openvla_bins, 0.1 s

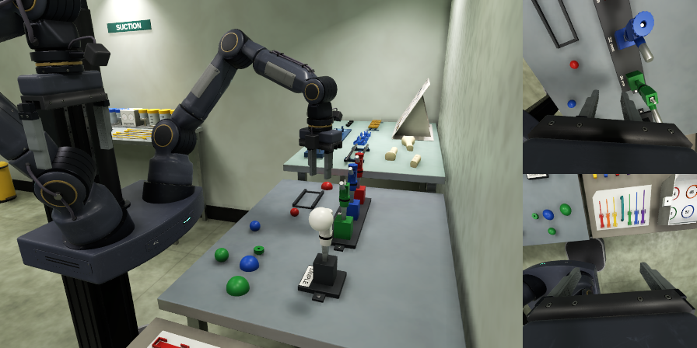R -295 -37 585, 4 95 31, -39 30 -87, 110. L 162 -4 1008, 5 95 31, 69 19 -70, 40. Base. Camera 1294, -4 -95 -31

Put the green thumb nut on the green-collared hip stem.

128 128 128 128 128 128 255 116 137 122 127 93 117 93 128 128 128
